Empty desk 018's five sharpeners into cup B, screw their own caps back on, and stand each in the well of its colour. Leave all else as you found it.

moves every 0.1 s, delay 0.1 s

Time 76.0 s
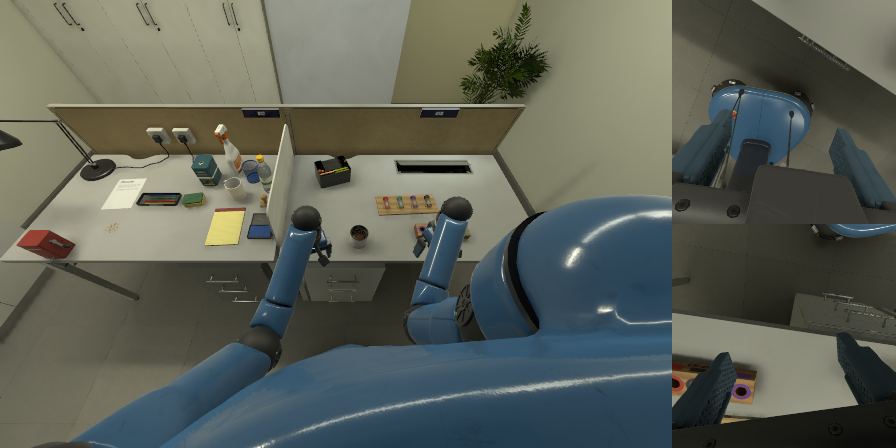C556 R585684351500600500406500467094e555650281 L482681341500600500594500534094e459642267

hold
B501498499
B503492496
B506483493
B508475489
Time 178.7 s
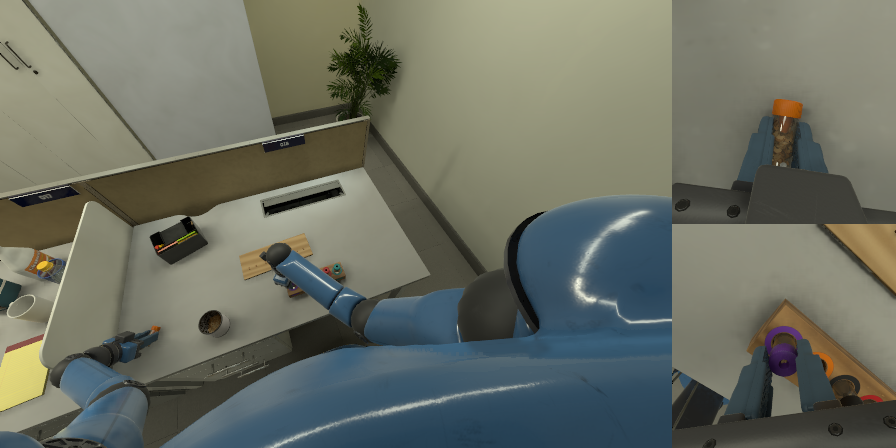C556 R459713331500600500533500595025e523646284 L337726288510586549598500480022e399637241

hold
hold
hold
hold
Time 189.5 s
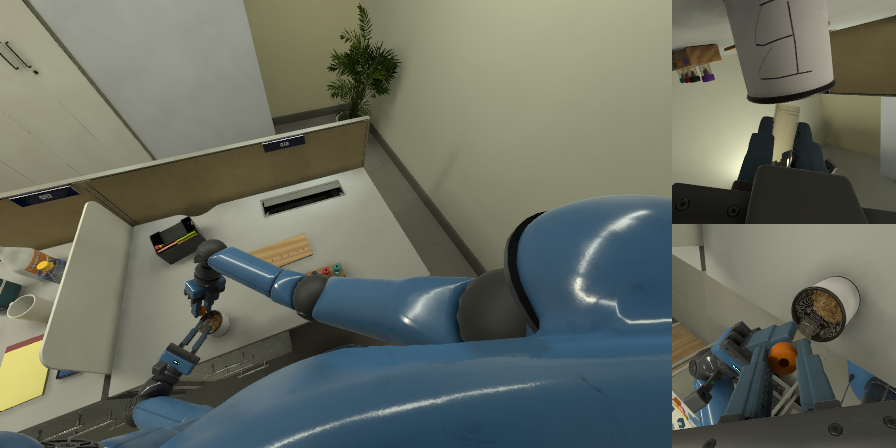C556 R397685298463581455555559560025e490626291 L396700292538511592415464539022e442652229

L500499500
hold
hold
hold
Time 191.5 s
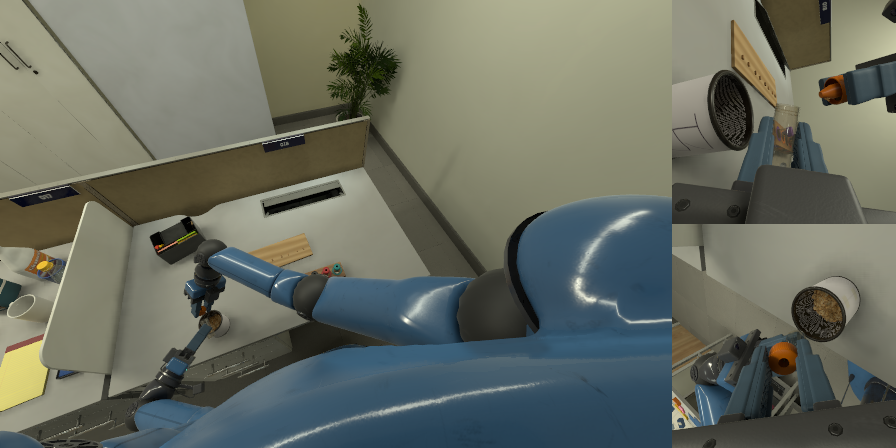C556 R397685298463581455555559560025e490626291 L399698290539510592550414488022e445652229

L491496504519505546500
R499500500 L491496504518505543500
R496502500 L493497503514504532500
R494504499 L496499502509502520500
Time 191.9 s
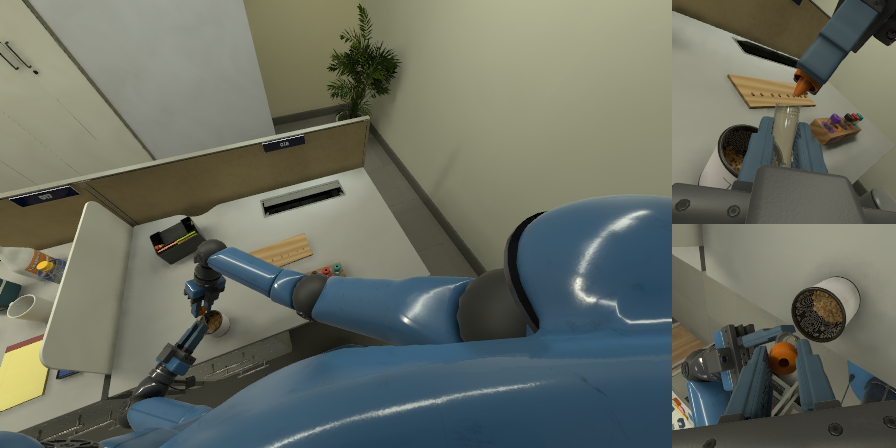C556 R396686298463581455555559560025e490625291 L395697292539510592589470466022e442652229

R497508495 L498500501504501510500
R501510492
R501507493 L501499500
R499504496 L501499500500500500500
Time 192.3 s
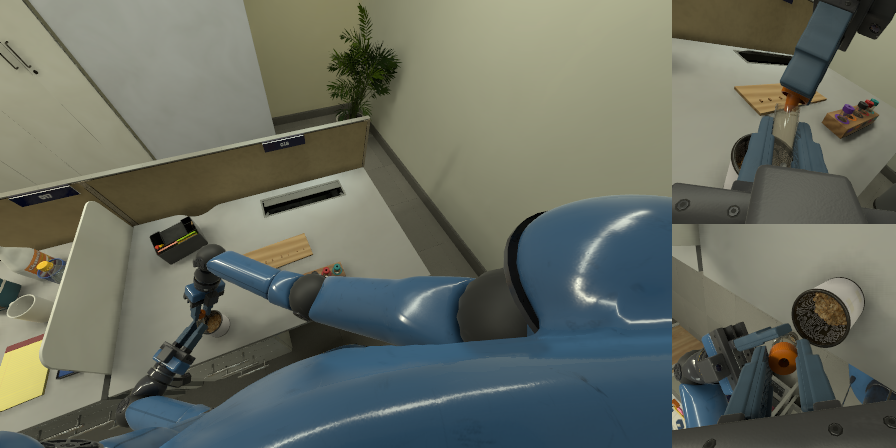C556 R395689296463581455555558560025e489624291 L394697292539510592592484463022e441651229

R497503499 L500500500501500501500
R495502501 L499500500502500504500
R496503500 L498500501505501512500
R497504498500501500500 L497500501507503519500
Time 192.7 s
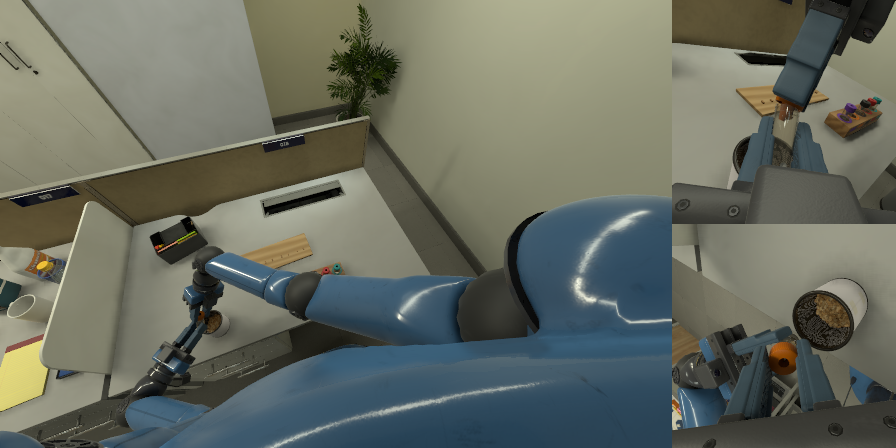C556 R394691295463581455555558560025e487622291 L393697292538510592592490463022e440652229

R498504497499504498500 L497499501508503519500
R499503497496510495500 L498499501507502516500
R500501498488525487500 L499499501504501510500
R501501499481539478500 L501499501502501504500
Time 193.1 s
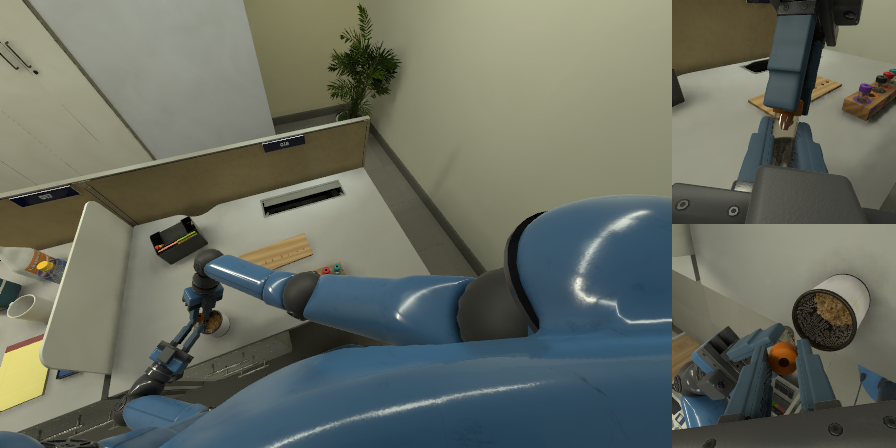C556 R393692294462581455566558549026e486621291 L392697293538511592590517461022e439651230

R501500499478545474500
R500500498478546474500
R500500498477546474500
R500500498477546474500 L501499500
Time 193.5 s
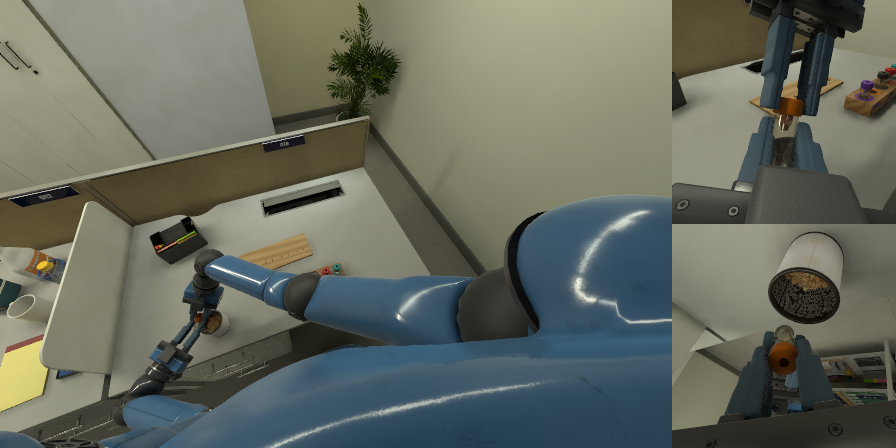C556 R393692294462581456592530477025e486622291 L392697293538511592590519460022e439651230

R500500499477546474500
R500500499477547474500
R500499499477547475500
R500499499478547475500
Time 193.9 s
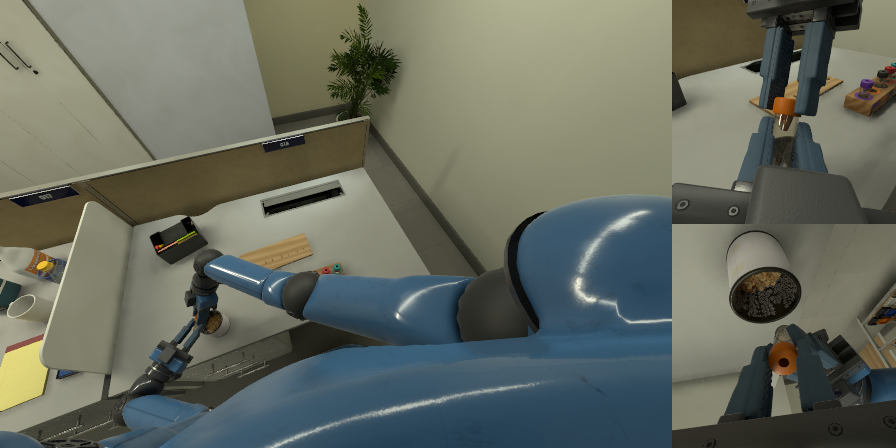C556 R393692294463581455554480418025e486621291 L392697293538512592590520460022e439651230

R499500499478547475500
R499500499478546476500
R499500500478547476500
R500500500478547475500
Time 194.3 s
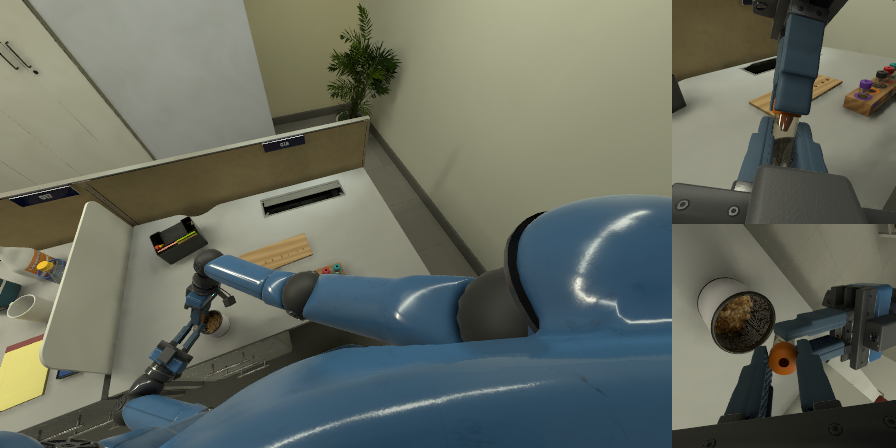C556 R393692294463581455476445420025e486621291 L392696293539511592589520460022e439651230

R500500500478547475500
R500500500479547475500
R499500500479547475500
R499501500479546475500
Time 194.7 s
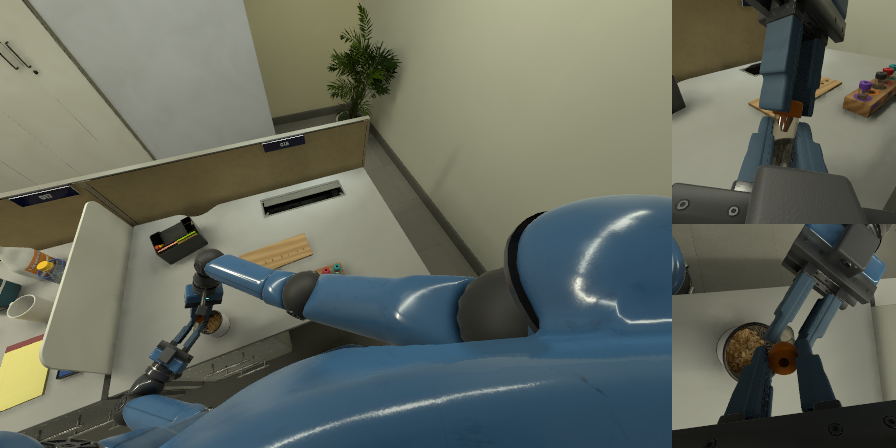C556 R393692294463581455416450480025e486621291 L392696293539510592589520460022e438651230

R499501500479547475500
R500500500480547475500
R500500500480547474500
R500500500479547474500
